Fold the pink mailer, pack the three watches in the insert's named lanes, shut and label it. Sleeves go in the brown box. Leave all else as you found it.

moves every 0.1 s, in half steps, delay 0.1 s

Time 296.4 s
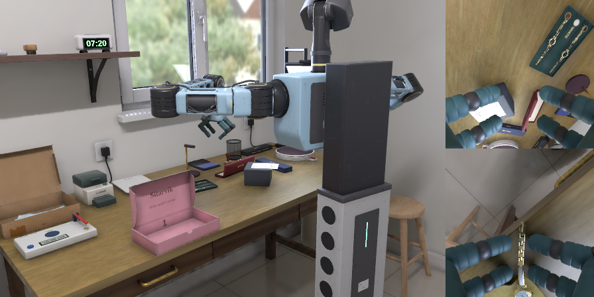C514 R649645701500600500400500497014t519485609i519515609m481516609r481485609e683541652 L492583635503597522413492549036t519526611i519474611m481474611r481526611e457535554

Rm500500501
hold
Rt500499500
hold
Rt500505500i500495500m500495500r500505500
Rt500505500
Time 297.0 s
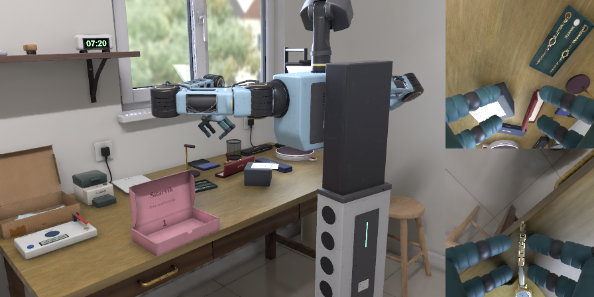C514 R649645701500600500400500497015t519484609i519516609m481516609r481484609e683541652 L493583635503597522413492549036t519526611i519474611m481474611r481526611e457535554

Rt500505500i500495500m500495500r500505500
Rt500505500i500495500m500495500r500505500
Rt500505500i500495500m500495500r500505500
Rt500505500i500495500m500495500r500505500
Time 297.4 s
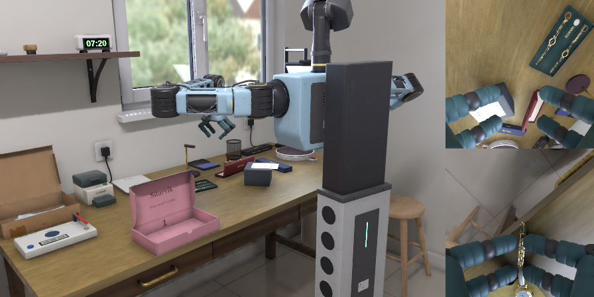C514 R649645701500600500400500497004t519490609i519510609m481510609r481490609e683541652 L493583635503597522413492549036t519526611i519474611m481474611r481526611e457535554

R499500498t500502500i500497500m500499500r500501500
R499502498t500500499i500499498m500498498r500502498
Rt500501498i500497497m500496497r500503497
Rm500496497
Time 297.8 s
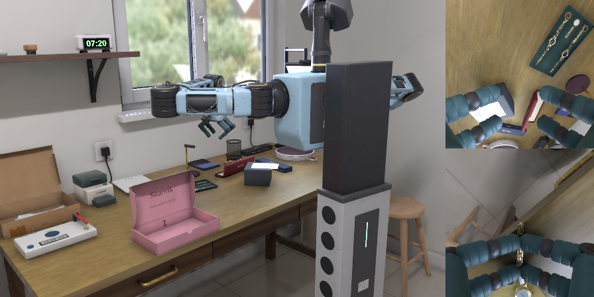C514 R649645701500600500400500498000t519493609i519507609m481508609r481492609e683541652 L493583635503597522413492549036t519526611i519474611m481474611r481526611e457535554

Rt500503499i500496498m500496497r500504498
hold
Rm500497499
Rr500504498
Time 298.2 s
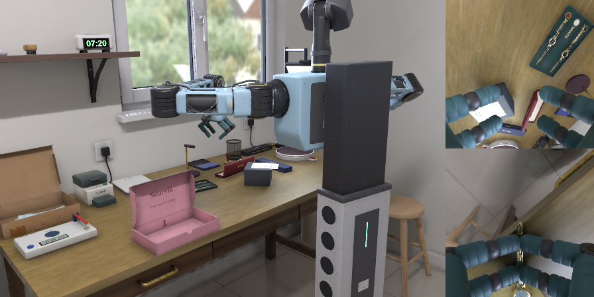C514 R649645701500600500400500498000t519494609i519507609m481507608r481493608e683541652 L493583635503597522413492549036t519526611i519474611m481474611r481526611e457535554

Rt500503498i500496497m500496498r500505497
Ri500495497
hold
hold
R500492497
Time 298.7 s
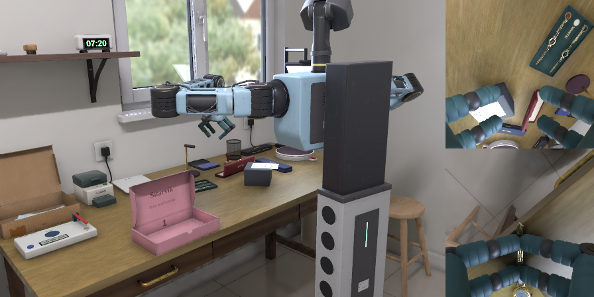C514 R649645701500600500400500497000t519494609i519507609m481506608r481493608e683541652 L493583635503597522413492549036t519526611i519474611m481474611r481526611e457535554

R500484497
R500478500i500495496
R500472500t500502498i500497497m500497498r500503497
R500462503
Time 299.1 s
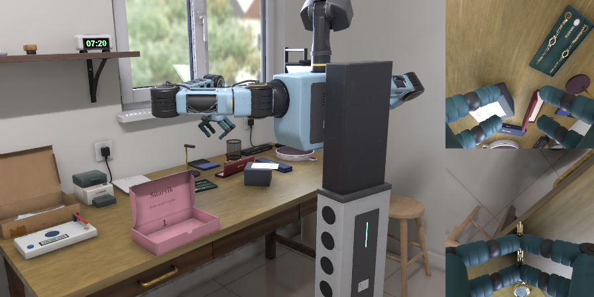C514 R649643701500600500400500497000t519494609i519507609m481507609r481493608e683540652 L493583635503597522413492549036t519526611i519474611m481474611r481526611e457535554

R497448507
R497432510r500503498
R495418511t500502499
R493412507i500496498m500496498
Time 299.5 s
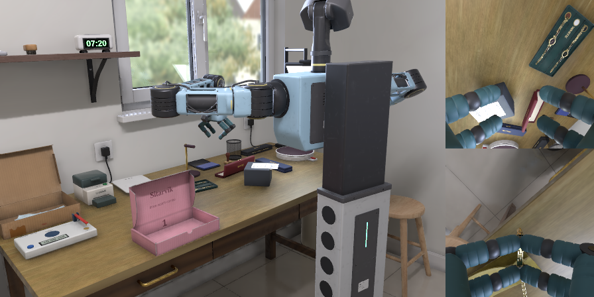C514 R648632702500600500400500498000t519494608i519507608m481507609r481493608e685536649 L493583635503597522413492549036t519526611i519474611m481474611r481526611e457535554

R491408504i500495497m500496497r500504497
R490412500t500503498m500495497r500505497
R489414495
R491424494
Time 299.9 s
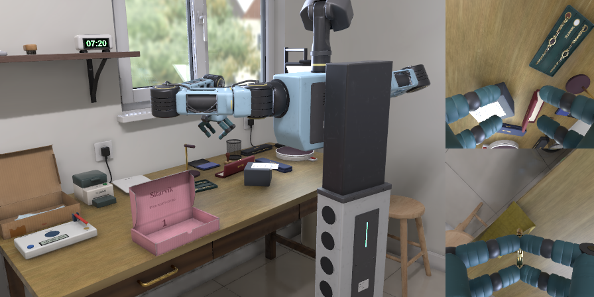C514 R647619703500600501400500498000t519494609i519507609m481507609r481493608e686532646 L493583635503597522413492549036t519526611i519474611m481474611r481526611e457535554

R491436494
R494458495
hold
hold
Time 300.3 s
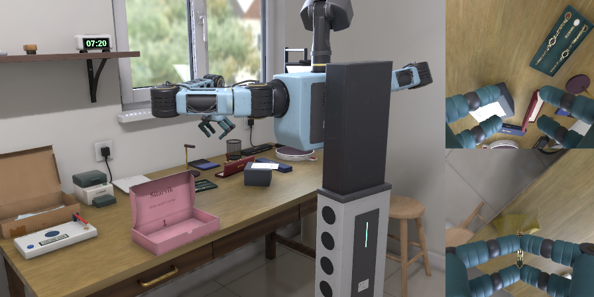C514 R646610702500600500400500498000t519494609i519507609m481507609r481493609e688529644 L493583635503597522413492549036t519526611i519474611m481474611r481526611e457535554

Rt500502499i500497498m500497498r500503498
hold
hold
hold
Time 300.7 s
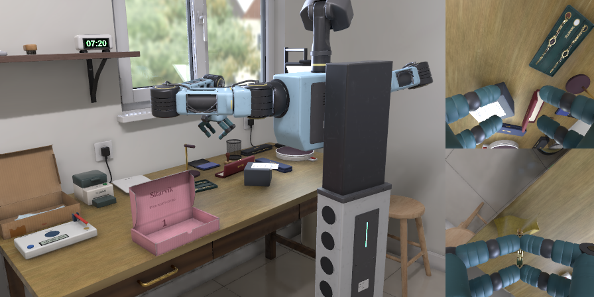C514 R646610702500600500400500498000t519494609i519507609m481507609r481493609e688529644 L493583635503597522413492549036t519526611i519474611m481474611r481526611e457535554

R499498498
hold
R497498500
hold
